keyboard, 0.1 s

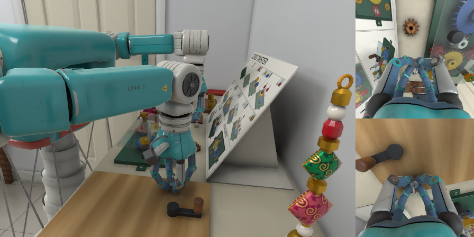R 0 291 405, 0 100 0, -33 0 94, 12, tips 0 -13 122, 12 0 122, 0 12 122, -13 0 122. L 48 234 665, 0 100 0, -73 0 -69, 11, tips 0 13 122, 12 0 123, 0 -12 122, -13 0 123. Base. Camera 314, 1 34 94, 100 -3 0

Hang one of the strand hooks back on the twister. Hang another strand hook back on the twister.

R> x12 L> a17 r9 s2 q4 x11
